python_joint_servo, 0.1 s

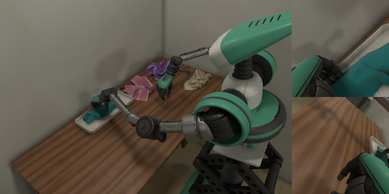R joints 86 58 -88 110 101 -52 -36, 455 -111 861, 0 -1 -100, 17 99 -1, 13, tips 15 27 124, 15 66 125, 7 44 74, -10 40 66, -21 39 60. L joints 68 13 -45 47 36 -51 11, 745 129 818, 9 -2 -100, -97 21 -10, 47, tips 15 -16 124, 21 -78 125, 4 -78 125, -12 -78 122, -28 -80 109. Torso joints 222. Base. Camera -70 814 1708, 46 -63 -62, -83 -56 -4
right.servo_j([1.494, 1.013, -1.540, 1.912, 1.767, -0.910, -0.635])
right.gripper.move(0.013)
right.move_thumb(0.015, 0.027, 0.124)
right.move_index(0.015, 0.066, 0.125)
right.move_middle(0.007, 0.044, 0.074)
right.move_ring(-0.010, 0.040, 0.066)
right.move_little(-0.021, 0.039, 0.060)
left.servo_j([1.185, 0.221, -0.778, 0.817, 0.623, -0.887, 0.187])
left.gripper.move(0.047)
left.move_thumb(0.015, -0.016, 0.124)
left.move_index(0.021, -0.078, 0.125)
left.move_middle(0.004, -0.078, 0.125)
left.move_ring(-0.012, -0.078, 0.122)
left.move_little(-0.028, -0.080, 0.109)
torso.move(0.222)
base.move(0.000, 0.000, 0.000)

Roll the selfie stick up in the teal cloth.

right.move_thumb(0.015, 0.026, 0.124)
right.move_index(0.015, 0.067, 0.125)
right.move_middle(0.007, 0.044, 0.075)
right.move_ring(-0.010, 0.040, 0.065)
left.servo_j([1.182, 0.214, -0.778, 0.797, 0.622, -0.870, 0.181])
left.move_thumb(0.015, -0.015, 0.124)
left.move_little(-0.028, -0.081, 0.109)
